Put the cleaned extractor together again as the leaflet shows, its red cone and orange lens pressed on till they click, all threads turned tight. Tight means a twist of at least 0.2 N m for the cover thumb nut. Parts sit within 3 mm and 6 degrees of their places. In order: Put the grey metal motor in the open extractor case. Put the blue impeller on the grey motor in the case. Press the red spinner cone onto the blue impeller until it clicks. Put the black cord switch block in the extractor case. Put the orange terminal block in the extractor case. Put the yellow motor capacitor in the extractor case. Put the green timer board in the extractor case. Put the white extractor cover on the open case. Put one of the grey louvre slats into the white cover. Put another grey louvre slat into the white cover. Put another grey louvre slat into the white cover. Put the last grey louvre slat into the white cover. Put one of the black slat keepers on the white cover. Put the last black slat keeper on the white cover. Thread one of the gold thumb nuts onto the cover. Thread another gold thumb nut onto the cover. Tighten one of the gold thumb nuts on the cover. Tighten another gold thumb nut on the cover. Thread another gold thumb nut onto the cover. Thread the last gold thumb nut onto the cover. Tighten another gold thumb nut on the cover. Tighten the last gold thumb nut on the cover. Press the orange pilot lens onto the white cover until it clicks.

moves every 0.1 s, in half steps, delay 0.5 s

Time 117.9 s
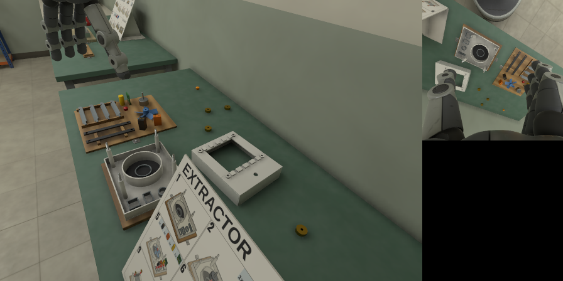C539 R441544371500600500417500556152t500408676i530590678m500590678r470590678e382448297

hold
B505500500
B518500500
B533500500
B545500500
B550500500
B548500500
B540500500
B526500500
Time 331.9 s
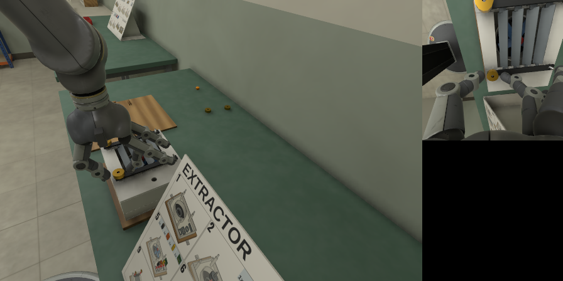C539 R452598342504600503588495547033t500471676i530624657m500527678r470622660e396448322

Rr500503497
hold
Rt500502500m500498500
Rt500505500m500495500
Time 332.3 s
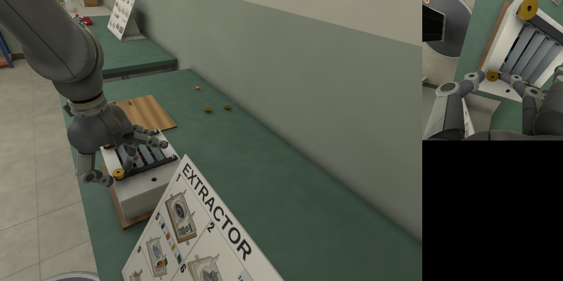C539 R452599342505600508559491580033t500471676i530624657m500527678r470622660e400446316

hold
Rt500505500m500495500
Rt500502500m500495500
Rm500497499r500499501
Rt500509497i500496503m500485495r500495504
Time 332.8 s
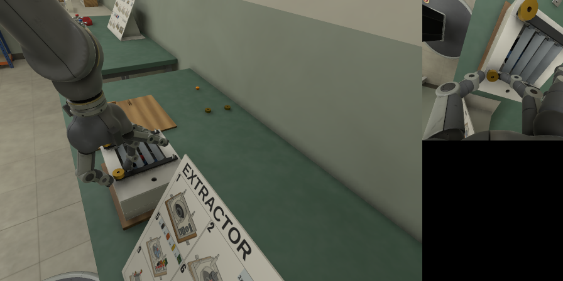C539 R452599342505600508559491580032t500472676i530624657m500527678r470625656e400446316

Rt500517493i500493506m500475489r500493506
Rt500521491i500492506m500469485r500493506
R500500500500528500500i500492506m500470486r500492506
R500500502500566500500t500521492i500492506m500469486r500492506e478504524
R498500502498586500500i500492505m500470486r500492506
R498500502498594500500i500492505r500492505
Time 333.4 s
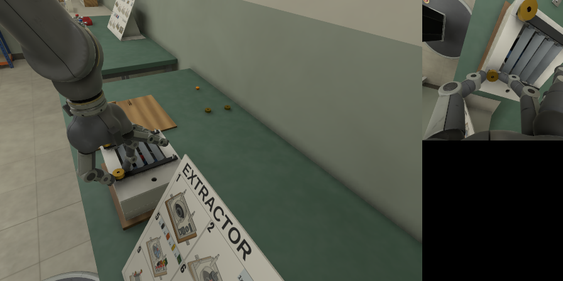C539 R452599342505600508559491580024t500475676i530624657m500522678r470625657e400446316

R500500500500596500500i500492505r500492505
R500500502500598500500i500492505r500492505
R500500502500600500500i500492504r500492505e458524560
R500500502500600500500i500491504r500492504
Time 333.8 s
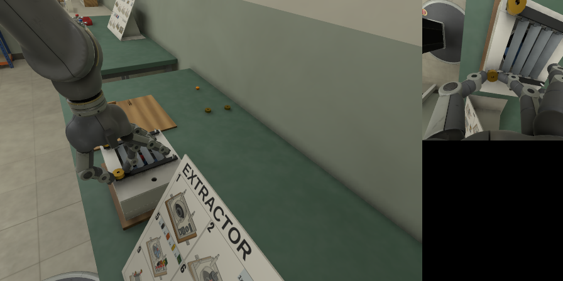C539 R452599342506600506577491563020t500477675i530614665m500520677r470615665e398447318

R500500502500600500500i500493504r500495502
R500500502498600500500
R502498500498580500500t500519492r500496501
R500498500500540500500
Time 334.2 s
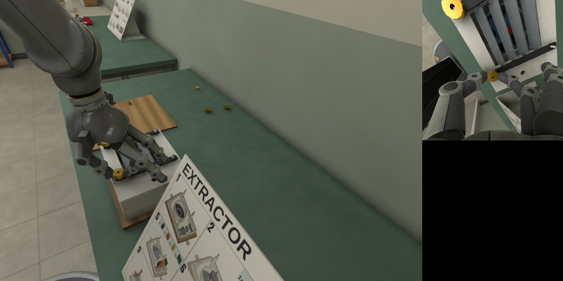C539 R452599342508600500600492496019t500478675i530605671m500520677r470605671e391449327

R500500500
hold
hold
hold
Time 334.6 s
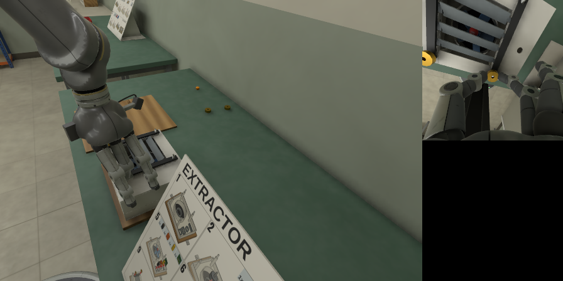C539 R452599342506600494569492428020t500478675i530596676m500521677r470598675e382457342

R500500500500524500500
R500500500500544500500
R500500500500552500500
R500498500500548500500
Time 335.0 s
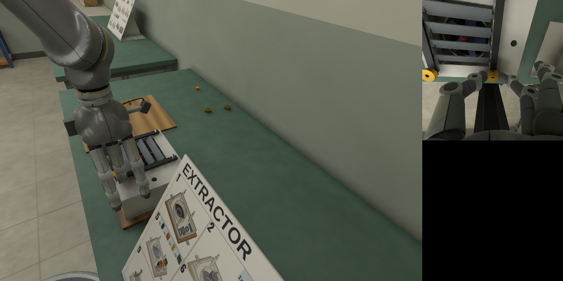C539 R452599342504600493555492417020t500478675i530595676m500521678r470594676e380459345

R498500498500530500500
R494500499500512500500
hold
hold
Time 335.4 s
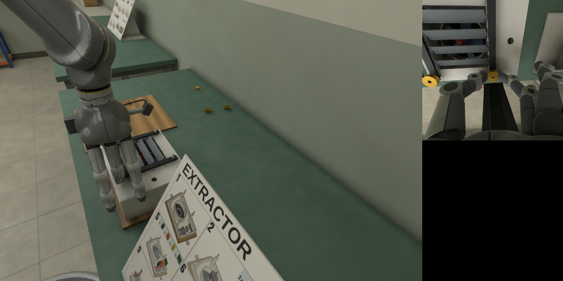C539 R452599342503600492542492410020t500478675i530595676m500521678r470594676e379461348

hold
R494498499t500510497m500484494
Rt500499500m500499500
R494496499t500498500m500501500
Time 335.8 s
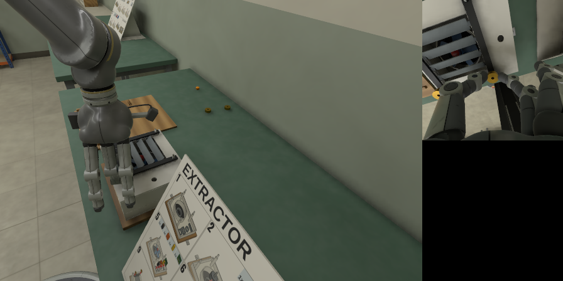C539 R453599342502600492520492402019t500478675i530595676m500521678r470594676e377465352

R494492499500498502500t500497500m500502500
R496476500500490502500t500497500m500503500
R498462504500476500500t500497500i500502499r500502499
R493470509500440500500t500497500i500512493m500503500r500512494
R488486515500408500500t500497500i500517491r500517491
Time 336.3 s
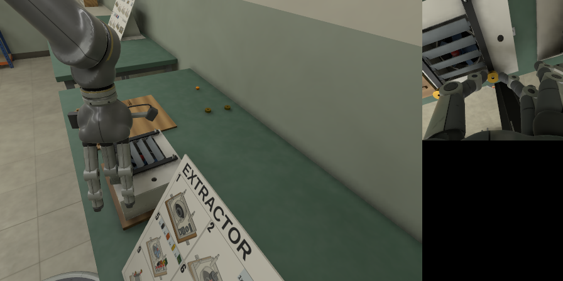C539 R453599342502600492519492402022t500477675i530595676m500523678r470594676e377465352

R488496519500394500500i500520488r500521488
R488498521502390500500i500516489m500501500r500515490
R488498521502390502500t500499501i500511491r500512491
R488498519500390502500i500509492r500509493e536474441
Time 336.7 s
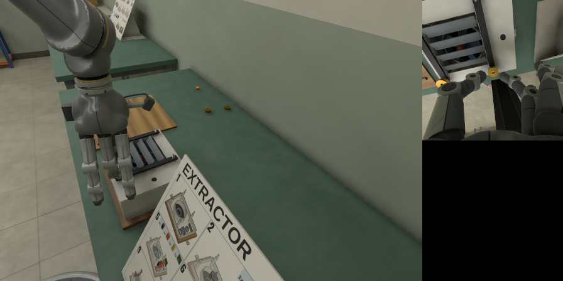C539 R452593343503600492534492406028t500474675i530596676m500525678r470595676e375461348

R488500519500390500500i500508493e533480449
R486500521502392500500t500499500i500505496r500504497e533484455
R486498519502396502500i500505496e527490467
R488498519500400502500
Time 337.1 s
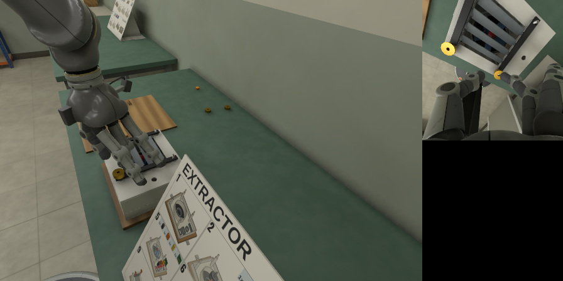C539 R449592347507600496587492451032t500471675i530616665m500527678r470615665e380451331

R490500519500402500500i500501499
R490500517500404500500i500501499
R490498517500404502500
R490498519500402502500i500502498
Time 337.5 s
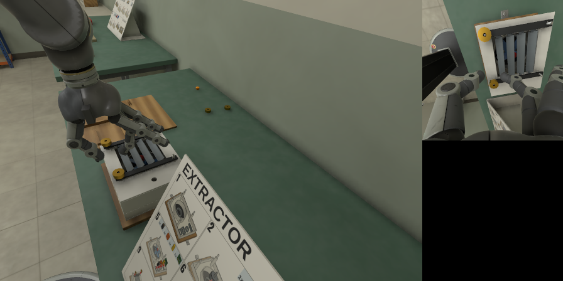C539 R446592352506600503590493542033t500471676i530623659m500527678r470625657e387446319

R490498519500400500500
R488500517500400500500
R490500519500400500500
R490500519500398500500i500503497e507504513
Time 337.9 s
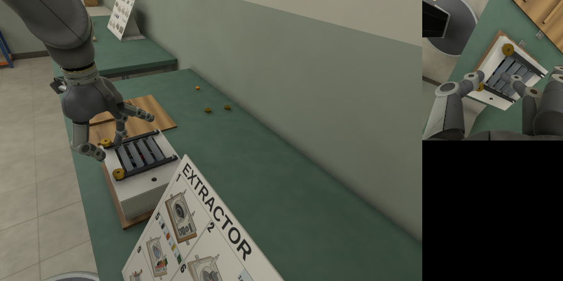C539 R444592356502600506536494593034t500470676i530623658m500527678r470625657e392445316

R490500519500396500500e505504513
R488498521500394500500e507504511
R488498521500392498500e507504509
R488498523500392498500
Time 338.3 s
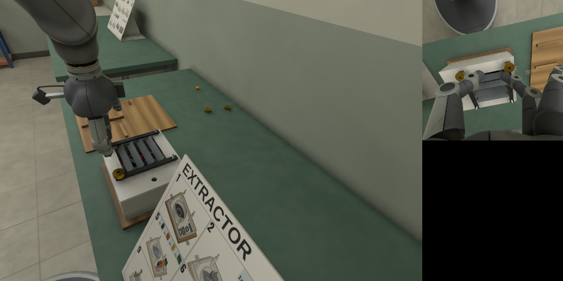C539 R441592360497600505461494592034t500470676i530623659m500527678r470625657e395446316

R486500521500396500500
R490502517502416500500
R495502512502440500500
R495502506500464500500
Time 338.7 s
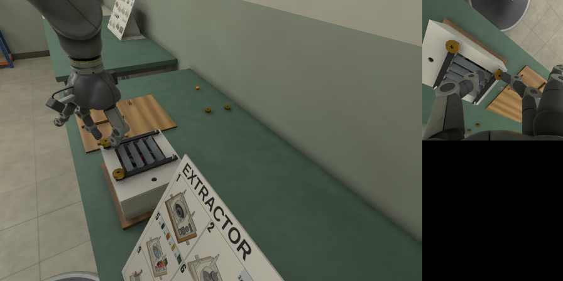C539 R439591364495600502411494545034t500470676i530623659m500527678r470625657e397447318

R496504504500480500500
R498504502
R500502500500498500500
hold
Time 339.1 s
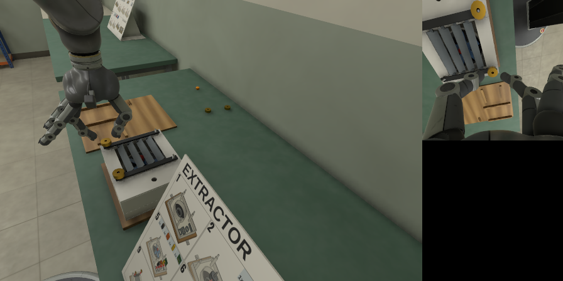C539 R436592369495600499406495466034t500470676i530622659m500527678r470625657e398447320

R500502500
hold
hold
hold
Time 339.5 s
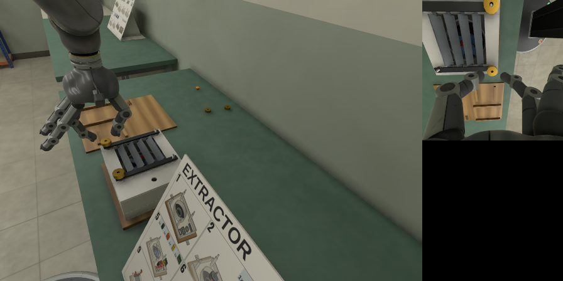C539 R436592369496600498412495453034t500470676i530622659m500527678r470625657e399448320

R500508498
R500518498
R502524500500500498500
R502522500
R500512500
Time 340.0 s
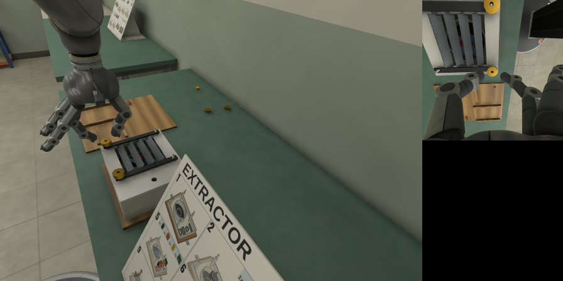C539 R436593369496600498412495453034t500470676i530622659m500527678r470625657e399448321

hold
hold
Rt500505500i500502498m500495500
hold
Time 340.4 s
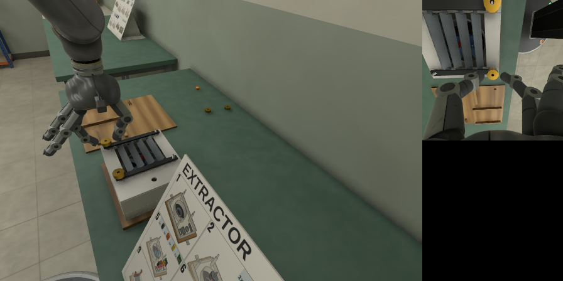C539 R436597369496600498412496453034t500470676i530622659m500527678r470625657e401449323

Rt500505500m500495500
Rt500505500m500495500
Rt500502499m500497499
Rt500505498i500501499m500490496r500497503
R500500500t500509496i500497502m500483493r500493506
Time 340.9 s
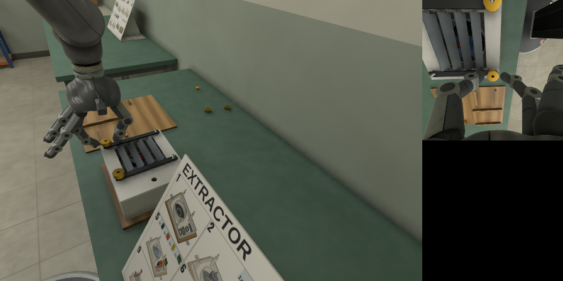C539 R436598369496600498412496453033t500470676i530622659m500527678r470625657e401449324

Rt500511496i500493505m500481493r500493506
R500498500500508500500t500512496i500492506m500480493r500492506
R502498500500546500500i500495504r500492506
R502498500500586500500t500512496i500498501r500492506
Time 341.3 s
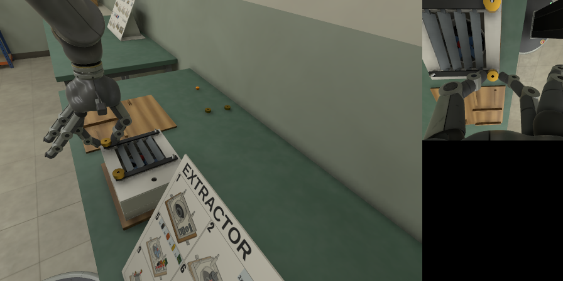C539 R436597369496600498412496453024t500476676i530621660m500523679r470625657e401449324

R500498500502604500500m500480492r500492505
R500498498502606500500r500492505
R500498498500606500500t500511496i500502498m500481492r500492505
R500500500500608502500r500492505
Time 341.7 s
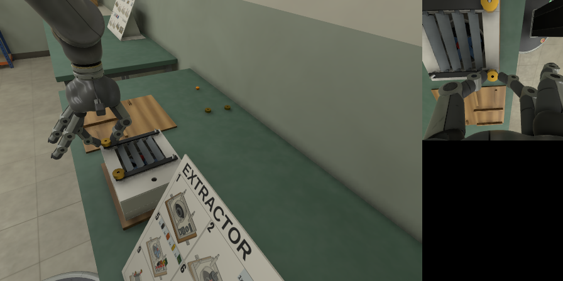C539 R436598369496600498409496459021t500477675i530609669m500521678r470616664e401449324

R500498500500608500500
R500498500500606500500
R500498500500604500500e473502509
R500498500500602500500
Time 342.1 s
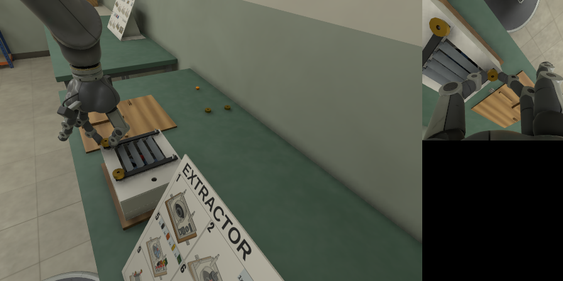C539 R436598369496600502407496535021t500477675i530604673m500521678r470607670e399449324

R500498500500602500500
R500498500500602500500e468504517
R500498500500604500500
R500498500500606500500
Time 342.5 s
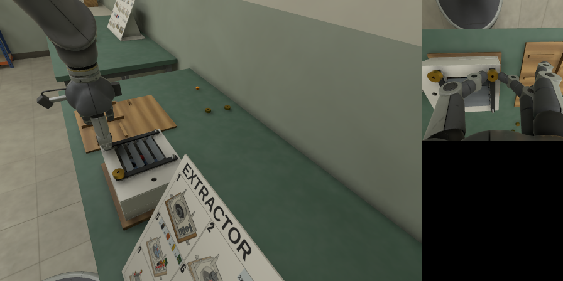C539 R436598369499600504463495593021t500477675i530602674m500521678r470600675e395449325

R500498500500606500500e457514526
R500500500500606500500
R500498500500606500500e446522535
R500498500500606500500
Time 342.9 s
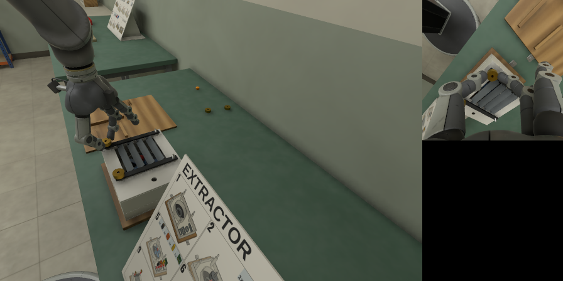C539 R436598369502600504539495592021t500477675i530602674m500521678r470600675e388450329

R500500500500606500500
R500498500500606500500e441540544
R500498500500606500500
R500498500500606500500
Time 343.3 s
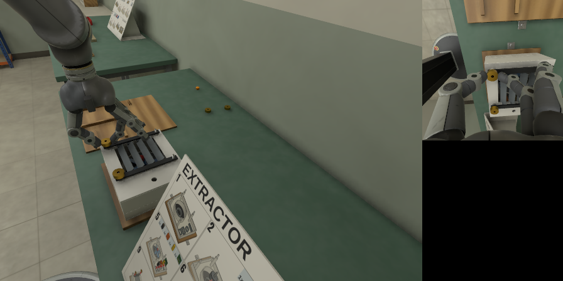C539 R436598369504600501594496534020t500477675i530602674m500521678r470600675e379453335

R500498500500606500500
R502498500500606500500
R502498500500606500500
R502498500500606500500
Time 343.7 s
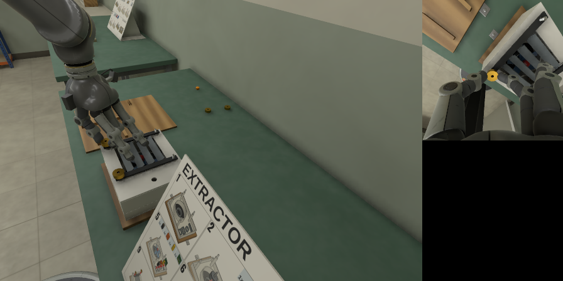C539 R436598369504600498589496454021t500477675i530602674m500521678r470600675e367460344

R500498500500606500500
R500498500500604500500
R502498500500570500500
R502498500500526500500
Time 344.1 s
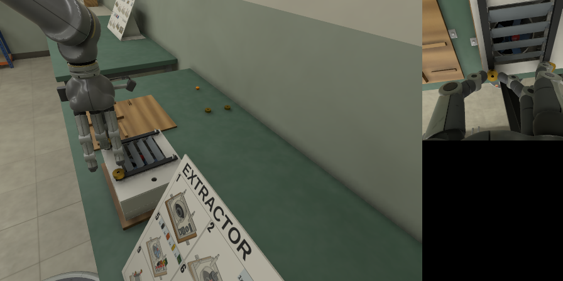C539 R436598369501600496537496407021t500477675i530602674m500521678r470600675e356472354

hold
hold
R500498500500490500500t500507498i500504498m500488496
R500496500500476500500t500501500i500501500m500498500
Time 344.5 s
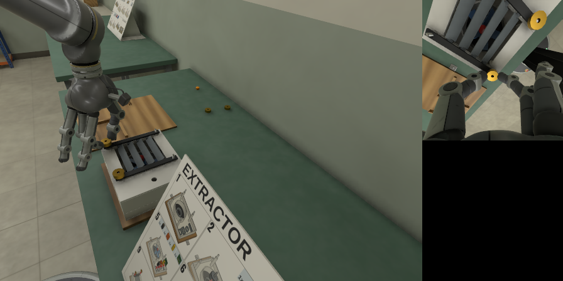C539 R436598369498600496452496413021t500477675i530602674m500521678r470600675e348486363

R502496500500442500500t500499500m500501500
R500498500500410500500t500497500m500502500
R500498498500396500500t500496500m500503499
R500500498500394500500e530444463
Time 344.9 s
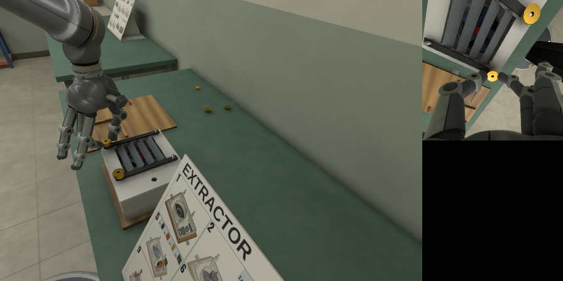C539 R436598369498600497447496416021t500477675i530602674m500521678r470600675e347488364

R498500500500394500500i500508495m500503500r500507496
R498500500500396498500t500498500i500516489r500514491
R498498498500396498500i500512492r500514491
R498498498500394500500i500515489r500513491
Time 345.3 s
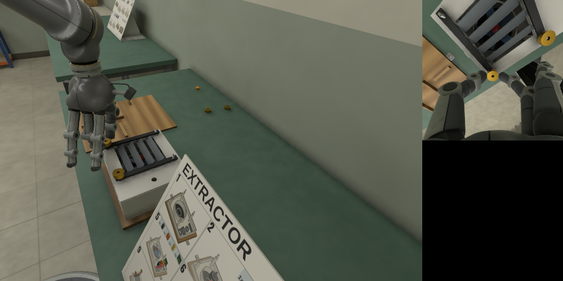C539 R436597369499600496485496401025t500476676i530601675m500523678r470600675e351480360

R500500500500394500500r500512490
R500500500500396500500i500507494r500510492
R500498500500396500500i500505496r500507494
R500498498500396498500i500505496e548472461
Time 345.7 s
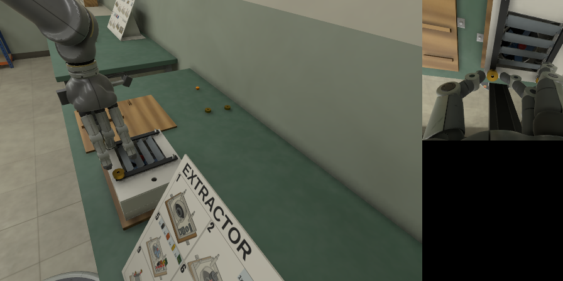C539 R436597369503600498569496428031t500472676i530609670m500526678r470608670e359468351

R500500498500396498500i500505496r500501499
R498500498500396500500i500505496r500502498
R500498500500396500500i500504496
R502498500500394500500i500503497
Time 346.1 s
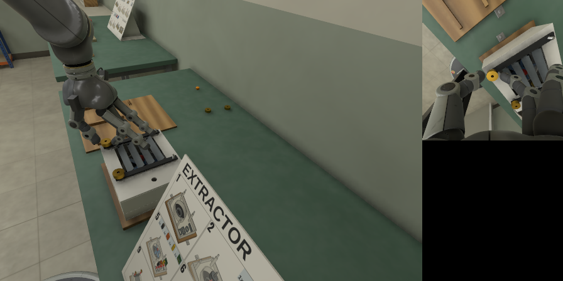C539 R436597369504600501600496501032t500471676i530618663m500526678r470622659e371457340

R502500500500396500500i500503497e532494483
R502500500500396500500i500504496
R500500500500394500500
R502500498500394500500
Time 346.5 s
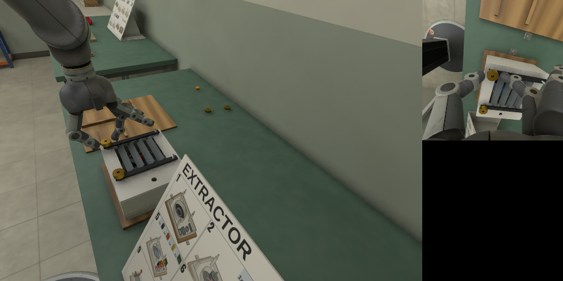C539 R435597369503600504568495573032t500471676i530622659m500526678r470623659e382451332

R502500498500396500500
R500500500500396500500
R500500500500396500500i500505496e516500500
R502500500500396500500
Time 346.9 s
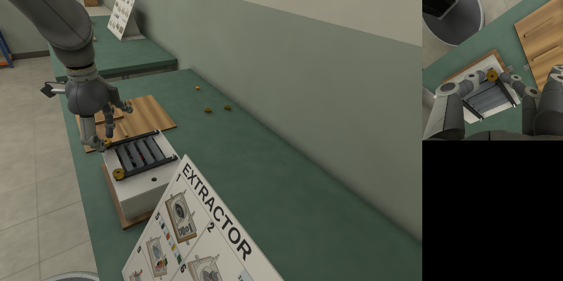C539 R436597369500600505493495600032t500471676i530622660m500526678r470623659e390449327

R502500502500394498500i500503497
R500500500500394498500
R498502500500396500500
R498502502500404500500
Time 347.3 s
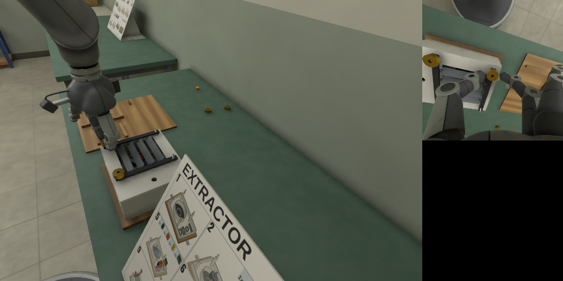C539 R436597369496600503423495564032t500471676i530622660m500526678r470623659e397449324

R500502502500440500500
R500500500500480500500
hold
R500500500
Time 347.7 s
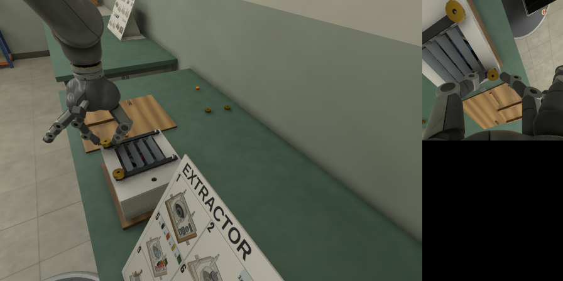C539 R436597369496600500401496488032t500471676i530625656m500526678r470623659e400449324

Rt500504500m500496500r500502498
Rm500495500
Rt500505500m500495500
Rt500504500m500495500
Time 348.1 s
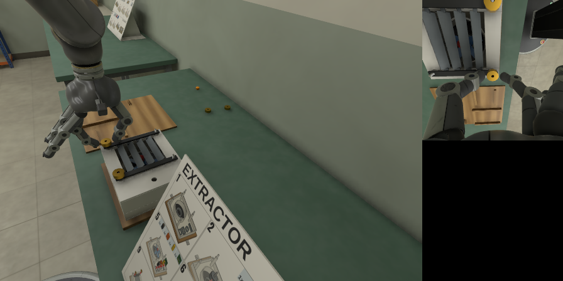C539 R436598369496600498412496452032t500471676i530625656m500526678r470623659e403449323

Rt500501500i500499501m500498499
Rt500504499i500497503m500491497r500501499
Rt500509497i500493506m500484494r500497502
Rt500513495i500493506m500479492r500493505
R502500500500508500500i500492506r500492506
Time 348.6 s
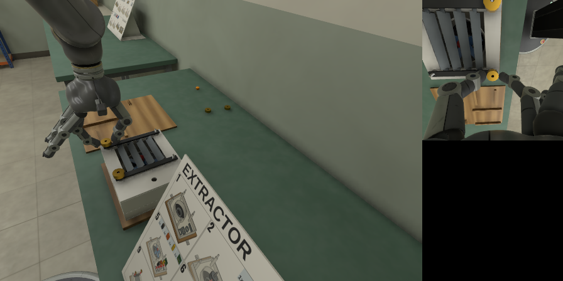C539 R436598369496600499412496453025t500474676i530625656m500523678r470622660e403449323

R502500500500546500500t500513495i500492506m500480492r500495504e487500507
R502500498500586500500i500492506m500479492r500498501
R502498498500604500500t500512496i500492505
R502498498500608500500i500492505r500499500
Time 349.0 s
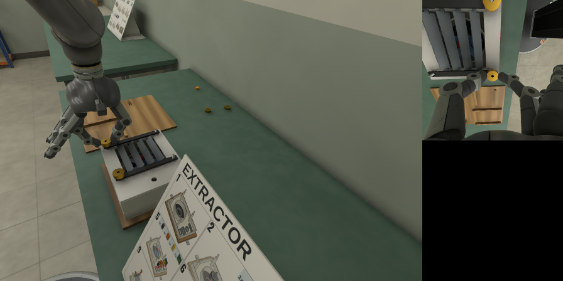C539 R436598369496600499412496453022t500476676i530621660m500521678r470618663e403449323

R500500498500608500500i500492505r500496503
R500500498500606500500i500492505r500493504e477500506
R500498498500606500500i500492504r500494503
R500498498500606500500r500499500
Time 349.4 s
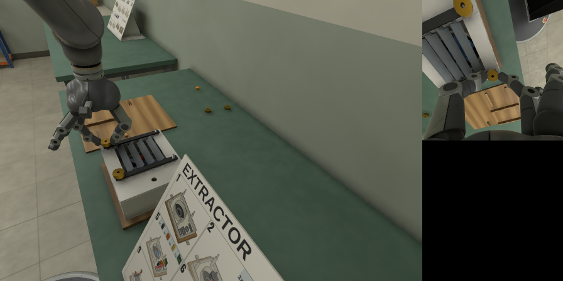C539 R436598369496600500401496485021t500477675i530613666m500521678r470609670e401449324

R500500498500606502500i500496502r500498501
R500500500500604502500i500496502r500496502e473502513
R500500500500602500500
R498498500500604500500
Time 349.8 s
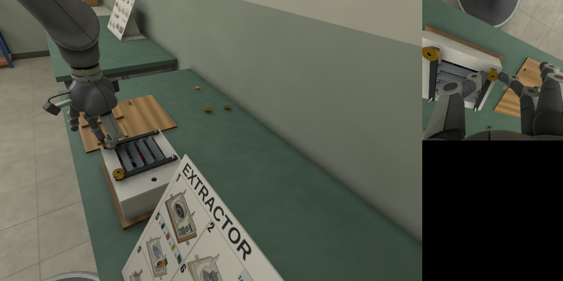C539 R436598369497600503422496563021t500477675i530604672m500521678r470606672e397449325

R498498500500606500500m500480492r500497501e462506520
R500500500500606500500
R498500502500606500500
R500500500500608500500r500498501e451520531
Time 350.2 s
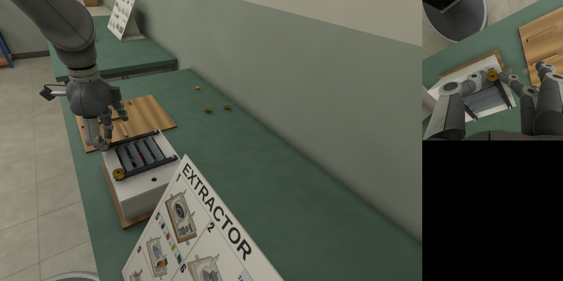C539 R436598369500600505502495600021t500477675i530597676m500521678r470600674e392449327

R500500500500608500500
R500498502500606500500
R500500502500606500500e441536544
R500500500500606500500
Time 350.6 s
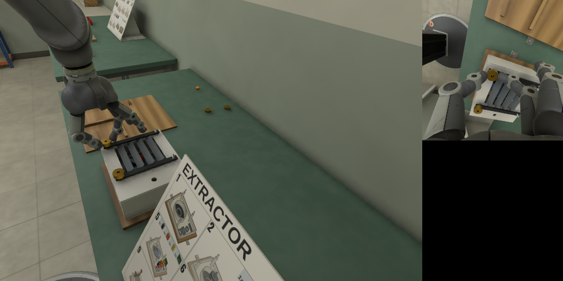C539 R436598369503600503574495567021t500477675i530595676m500521678r470596676e384451331

R500498502500606500500
R502500502500606500500
R502500500500606500500e447560551
R502500500500606500500
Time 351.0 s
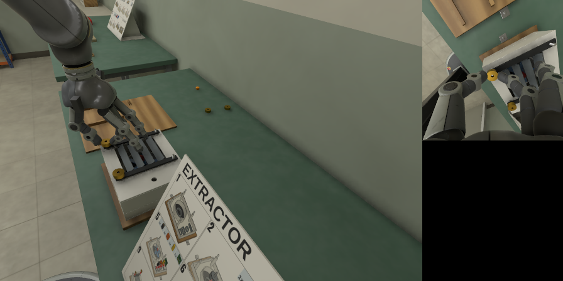C539 R436598369504600500600496491021t500477675i530595676m500521678r470595676e373456339

R502500500500606500500
R502500500500606500500
R502500500500606500500
R502500500500602502500
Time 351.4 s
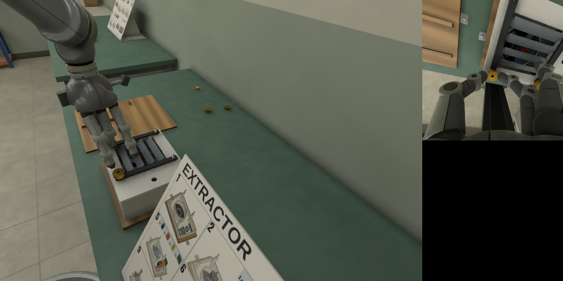C539 R436598369503600497569496428021t500477675i530595676m500521678r470595676e360466349

R502500500500566502500
R502500500500524500500
hold
hold
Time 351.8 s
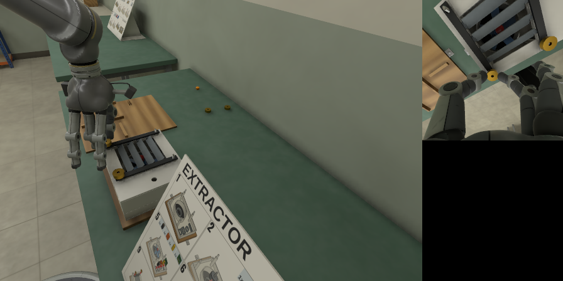C539 R436598369500600496484496401021t500477675i530595676m500521678r470595676e350480359

R502498498500490500500t500506498m500489497
R502496498500476500500t500501500m500499500
R500498500500442500500t500499500m500501500
R500500498500410500500t500497500m500502499
